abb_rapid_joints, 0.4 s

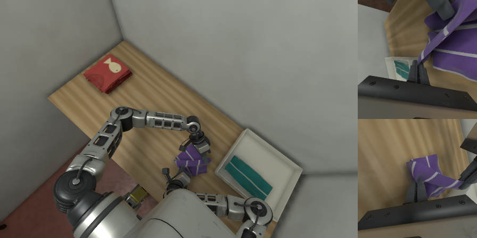R joints 71 8 -118 125 -159 93 48, 301 24 829, 59 16 -79, 80 -20 56, 4. L joints 57 27 -74 87 -76 63 -162, 406 -31 870, -25 -70 -67, 34 59 -74, 3. Torso joints 418. Base. Camera 224 61 1653, 31 16 -94, 63 -77 8
T_ROB_R: MoveAbsJ [70.8,7.7,-117.9,125.0,-158.6,92.9,47.5], vmax, fine, tool0;
T_ROB_R: g_MoveTo 3.7;
T_ROB_L: MoveAbsJ [57.5,27.4,-74.2,87.0,-76.1,62.8,-162.2], vmax, fine, tool0;
T_ROB_L: g_MoveTo 3.0;
Set_torso [417.6];
Set_base [0.0,0.0,0.0];

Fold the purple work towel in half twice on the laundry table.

T_ROB_R: MoveAbsJ [70.5,7.1,-117.9,124.4,-158.2,93.1,47.3], vmax, fine, tool0;
T_ROB_R: g_MoveTo 0.0;
T_ROB_L: MoveAbsJ [55.4,30.6,-73.2,88.5,-76.6,59.7,-161.6], vmax, fine, tool0;
T_ROB_L: g_MoveTo 4.9;
